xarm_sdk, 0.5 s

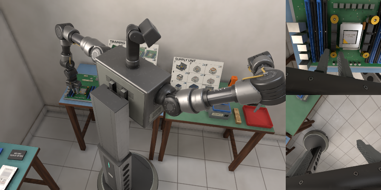R 400 -490 1321, 0 0 -100, 0 -100 0, 110. L 23 612 897, 0 0 -100, 39 -92 0, 21. Base. Camera -523 -547 2129, 53 44 -73, 67 -74 4
right.set_servo_cartesian([400.4, -489.6, 1320.8, -179.8, 0.1, 0.1])
right.set_gripper_position(850)
left.set_servo_cartesian([23.1, 611.9, 897.4, -180.0, 0.0, 22.8])
left.set_gripper_position(164)
base.move(0.0, 0.0, 0.0)

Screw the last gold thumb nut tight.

right.set_servo_cartesian([400.5, -489.8, 1320.8, -179.8, 0.1, 0.1])
left.set_servo_cartesian([23.0, 612.0, 897.2, -180.0, 0.1, 91.0])
base.move(0.0, 0.1, 0.0)
